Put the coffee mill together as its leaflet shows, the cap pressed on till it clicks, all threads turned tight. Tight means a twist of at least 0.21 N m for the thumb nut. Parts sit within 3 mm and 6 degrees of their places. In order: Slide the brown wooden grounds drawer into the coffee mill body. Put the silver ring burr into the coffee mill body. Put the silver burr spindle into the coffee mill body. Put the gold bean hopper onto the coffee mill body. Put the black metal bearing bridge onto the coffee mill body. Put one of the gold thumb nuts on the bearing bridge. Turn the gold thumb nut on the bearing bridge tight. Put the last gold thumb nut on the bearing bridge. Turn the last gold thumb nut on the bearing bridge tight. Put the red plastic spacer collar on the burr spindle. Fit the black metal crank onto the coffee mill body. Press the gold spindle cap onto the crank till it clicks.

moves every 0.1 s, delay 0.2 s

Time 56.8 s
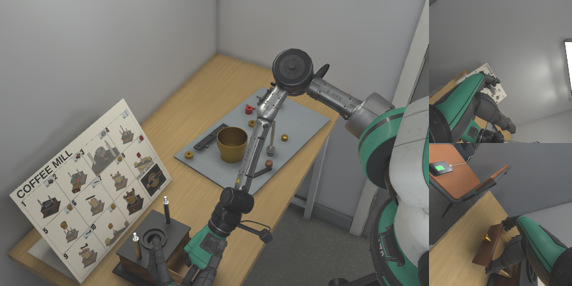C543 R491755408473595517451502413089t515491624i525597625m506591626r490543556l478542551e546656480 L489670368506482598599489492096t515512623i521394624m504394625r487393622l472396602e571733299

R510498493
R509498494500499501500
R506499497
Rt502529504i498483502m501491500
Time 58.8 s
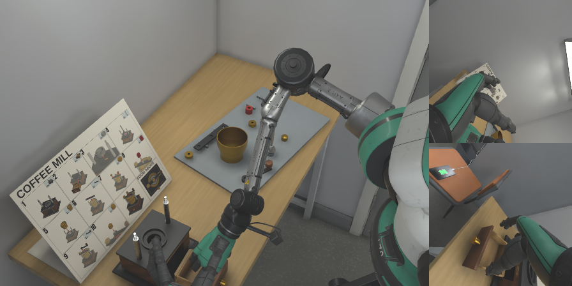C543 R496753406472595516452501412096t515488623i524605624m506606625r490541565l478539559e548657482 L489670368506482598599489492096t515512623i521394624m504394625r487393622l472396602e571733299

R503500505499497499500
R504499505499498499500
R504500504499498499500
R502500503500498499500
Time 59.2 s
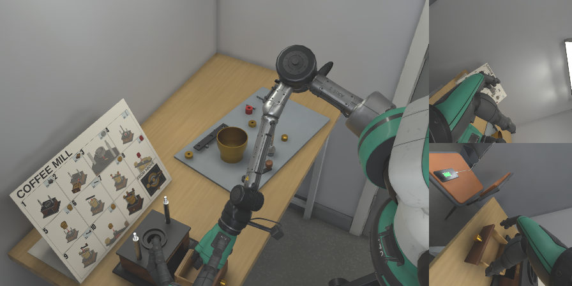C543 R498753407473595514456500410096t515488623i524606624m506606625r490541566l478539559e549656484 L489670368506482598599489492096t515512623i521394624m504394625r487393622l472396602e571733299

R501502502
R499504502
R498507502
R497510501
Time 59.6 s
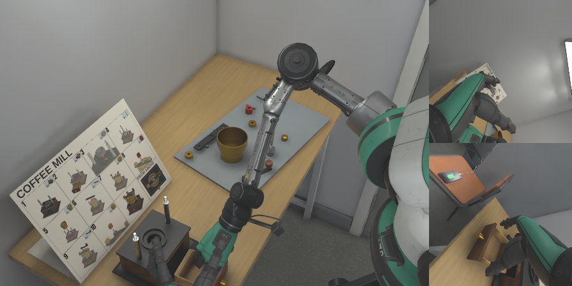C543 R498754408473595513458500409096t515488623i524606624m506606625r490541566l478539559e550655484 L489670368506482598599489492096t515512623i521394624m504394625r487393622l472396602e571733299

R497511501
R498511502
R498509502
R498507501
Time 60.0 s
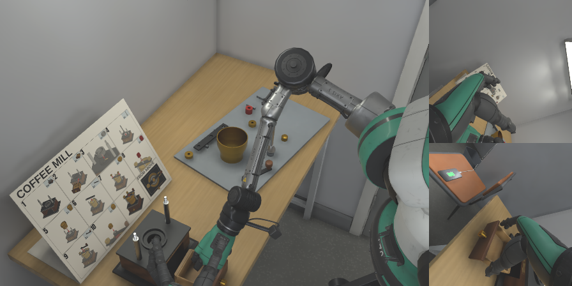C543 R497758409473595513457501410096t515488623i524606624m506606625r490541566l478539559e549658484 L489670368506482598599489492096t515512623i521394624m504394625r487393622l472396602e571733299

R498505500
hold
hold
Rt500506501i500495501m500498500
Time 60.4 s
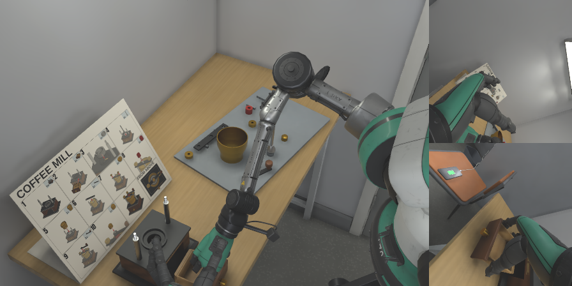C543 R496761410473596513457501410096t515488623i524606624m506606625r490541566l478539559e548661484 L489670368506482598599489492096t515512623i521394624m504394625r487393622l472396602e571733299

Rt500510501i500489501m500492500
Rt500509501i500487501m500488500
Rt500507500i500500501m500488500
Rt500510502i500498501m500499501
Rt501521502i499491501m500496501r500500497l501500498
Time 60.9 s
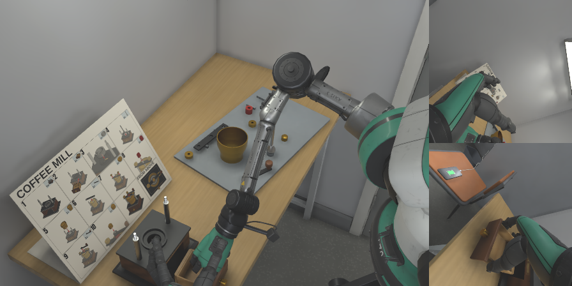C543 R496761409473596513457500410088t515495624i524597625m506599625r490541566l478539559e548661484 L489670368506482598599489492096t515512623i521394624m504394625r487393622l472396602e571733299

Rt501532501i499481501m500490500
Rt502531500m500487499r500500497l501501497
Rt502531499i499483501m500486499r500500497
R500498500l500500498
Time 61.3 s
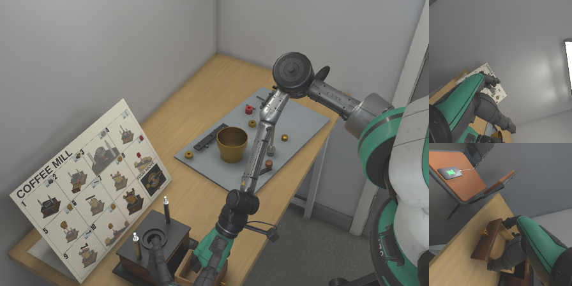C543 R496761410473595513457500410085t515498625i524597625m507598626r490541563l479539558e548661484 L489670368506482598599489492096t515512623i521394624m504394625r487393622l472396602e571733299

R500496500t502531499r500500497l500500498
R500493499499501500500l500500498
R499490498499502500500r500501497l500501498
R498490497500504500500
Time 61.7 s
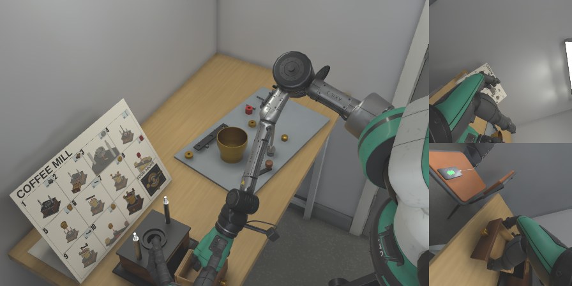C543 R496760409473596513457500410084t515498624i524597625m507597625r490541560l479540554e548660484 L489670368506482598599489492096t515512623i521394624m504394625r487393622l472396602e571733299

R497492496500505500500r500501498l500501498
R497494496500504500500
R499496498r499501498l500501498
R500497499500501500500
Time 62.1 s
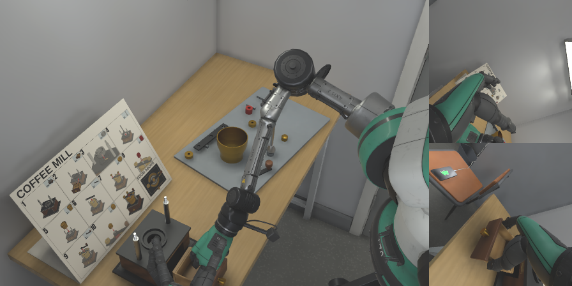C543 R495757408474596514452500412084t515499624i524597625m507597625r490542557l478541552e548659484 L489670368506482598599489492096t515512623i521394624m504394625r487393622l472396602e571733299

hold
R500499500
hold
hold
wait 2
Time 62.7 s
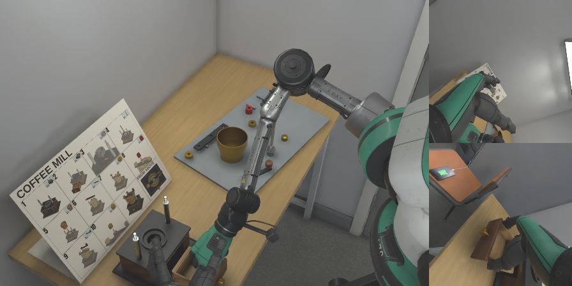C543 R495756408475596514451500413084t515499624i524597625m507597625r490542556l478542551e548658483 L489670368506482598599489492096t515512623i521394624m504394625r487393622l472396602e571733299

R500499500
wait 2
R495500503
R491501506500501501500
R488501507
R488501507500501500500
R488500507
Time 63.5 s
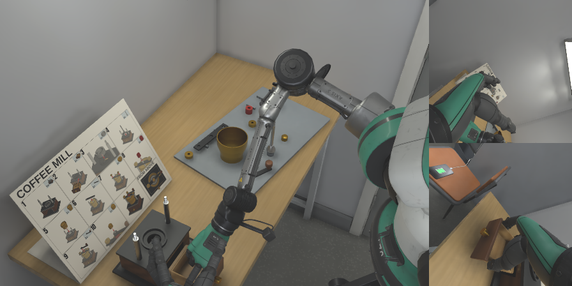C543 R493756409474596514450500413084t515499624i524597625m507597625r490542556l478542551e548658483 L489670368506482598599489492096t515512623i521394624m504394625r487393622l472396602e571733299

R490500506
hold
hold
R500499500
